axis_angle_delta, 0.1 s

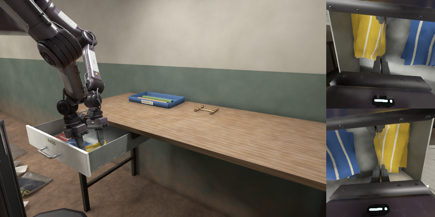R 253 -15 772, 19 -15 -97, 61 -75 24, 4. L 334 51 771, 11 -22 -97, -61 75 -24, 3. Base. Camera 374 -869 1202, 28 92 -28, 96 -29 0

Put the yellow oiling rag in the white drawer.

right position: -0.1 0.1 -0.1; rotation: -1.00 0.04 0.00 0.5; gripper: 0.6
left position: 0.0 0.1 -0.1; rotation: 0.12 -0.99 -0.11 0.1; gripper: 0.0
base: 0.0 0.0 0.0
